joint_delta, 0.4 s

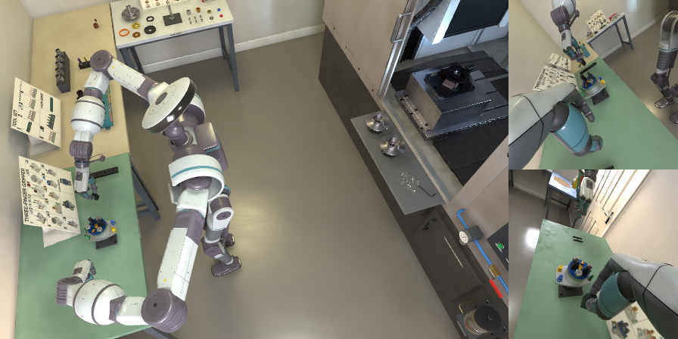R joints 104 57 -113 125 73 -38 18, 526 -105 214, -1 0 -100, 56 83 -1, 0, tips 22 44 153, 24 72 154, 9 55 79. L joints 111 71 -121 107 125 -52 -69, 545 327 212, 3 1 -100, -6 100 1, 19, tips 22 -31 153, 23 -85 155, 9 -55 93. Torso joints 570. Base. Camera -76 993 1805, -11 -52 -84, -96 28 -5

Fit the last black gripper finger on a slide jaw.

R501386539467469470613500t501507498i501494498m500500500 L500500500500500500499500t500500500i500500500m500500500 B500500500
